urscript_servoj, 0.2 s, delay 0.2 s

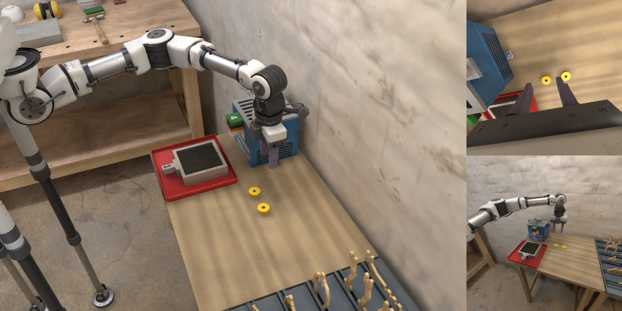R joints -26 95 89 79 -95 -92 -64, 822 -142 127, 0 0 -100, 20 -98 0, 47. Torso joints 681. Base. Camera 653 -978 865, 7 76 -65, 99 -14 -6
servoj([-0.4488, 1.6557, 1.5463, 1.3721, -1.6505, -1.6141, -1.1231])
rq_move(147)
set_torso([0.681])
set_base([0.000, 0.000, 0.0000])

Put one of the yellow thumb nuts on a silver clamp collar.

servoj([-0.3564, 1.5758, 1.6225, 1.4116, -1.5876, -1.5211, -1.2509])
set_torso([0.680])
set_base([0.000, 0.000, -0.0001])
